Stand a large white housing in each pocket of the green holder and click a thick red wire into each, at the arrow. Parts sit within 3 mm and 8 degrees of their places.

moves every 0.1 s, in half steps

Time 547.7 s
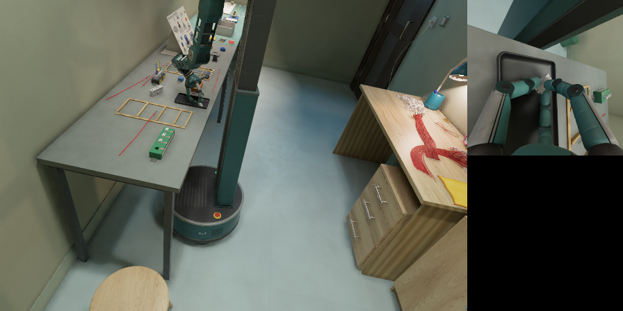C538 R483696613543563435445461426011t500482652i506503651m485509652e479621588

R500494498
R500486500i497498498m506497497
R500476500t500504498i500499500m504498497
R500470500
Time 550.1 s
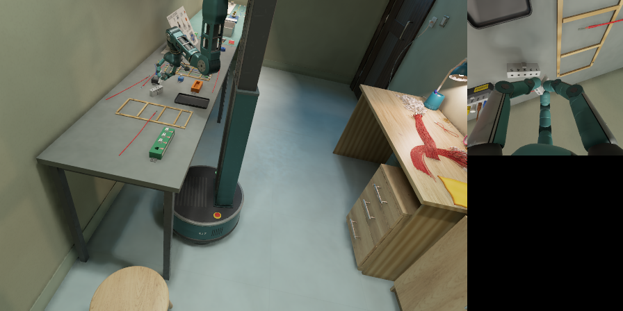C538 R428669612453587483435453440010t500483651i504502651m485509652e492624569

R421482415482532537500m507494496
R434486404474530530500m507494496
R443490396470528524500t500506497m507494496
R451494391467528518500m507494496
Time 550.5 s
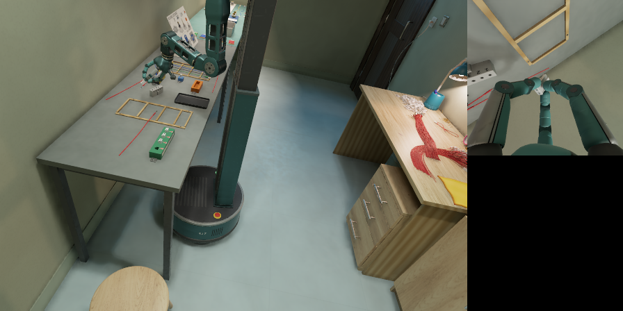C538 R415666594434573483436433462010t500483651i504502651m485509651e499623566

R459498385463526512500m507494496
R470500382460524505500m507494496
R476502380460522501500m507494496
R482502381460522493500m507494496
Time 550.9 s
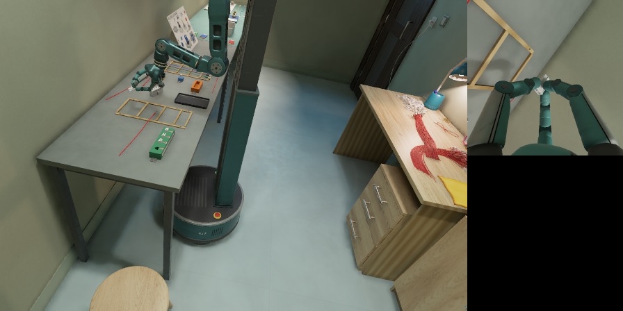C538 R407665565426563477436423498010t500483651i504502651m485509651e503623569

R486504379459522487500m507494496
R492504379459522481500m507494496
R496506377459524475500m507494496
R500506382462526469500m507494496
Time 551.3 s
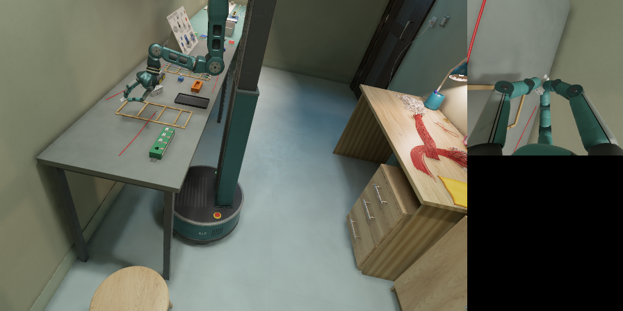C538 R405665539430566472428438532010t500483651i504502651m485509651e498623573

R507508386466526464500m507494496
R513508395471526460500m507494496
R516508403475526456500m507493496
R522508411479526453500m507493496
